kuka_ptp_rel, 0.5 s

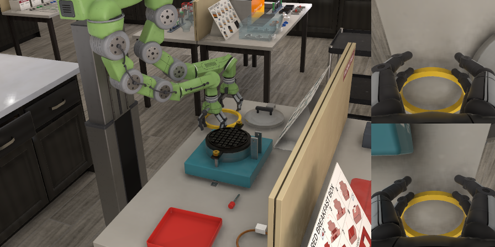R joints -67 17 29 40 147 104 35, 274 258 33, 0 -1 -100, -100 0 0, 80, tips 18 -48 146, 18 48 147, -18 48 147, -18 -49 147. L joints 56 -30 64 54 146 106 -89, 276 483 35, 0 0 -100, 100 0 0, 79, tips 18 48 147, 18 -47 147, -18 -49 147, -18 48 147. Torso joints 832. Base. Camera 1061 -1465 1092, -42 77 -48, 89 44 -7

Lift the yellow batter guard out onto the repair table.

R: PTP_REL {A1 0.03, A2 2.06, A3 -3.40, A4 -1.56, A5 1.78, A6 -3.93, A7 1.77}
R: GRIP(80.6)
R: SET_ring({ring_x 0.0, ring_y 1.0, ring_z 0.3})
L: PTP_REL {A1 -0.07, A2 2.00, A3 -3.26, A4 -1.27, A5 1.65, A6 -3.48, A7 1.72}
L: GRIP(79.6)
L: SET_ring({ring_x 0.0, ring_y 0.4, ring_z -1.3})
